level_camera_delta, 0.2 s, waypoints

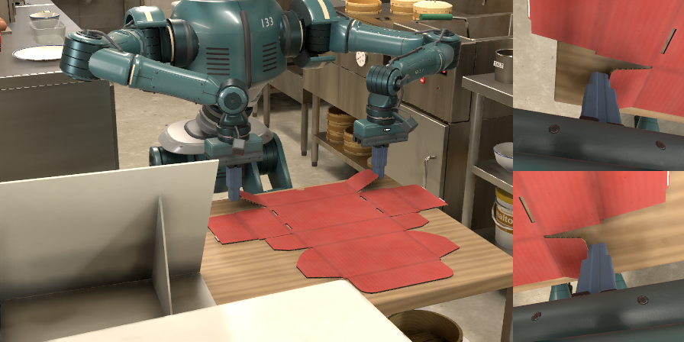R -47 649 1549, 0 100 0, -93 0 -37, 0. L 267 648 1670, 0 100 1, -93 0 -37, 0. Base. Camera 680, 0 36 93, 100 0 0

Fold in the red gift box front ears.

R513486505500500499500 L487486494500500501500 B500500500
